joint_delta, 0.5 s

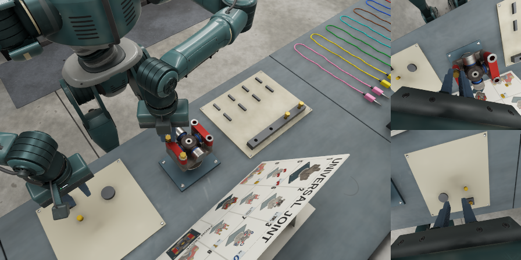R joints 104 62 -110 110 94 -80 47, 429 -291 117, 1 0 -100, 0 -100 0, 27. L joints 91 7 -87 84 -90 94 -139, 444 -41 153, 1 1 -100, 59 80 2, 14. Torso joints 429. Base. Camera 761 -211 716, -43 35 -83, 62 78 1

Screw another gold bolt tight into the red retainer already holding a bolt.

L500500500499501500559515 B500500500
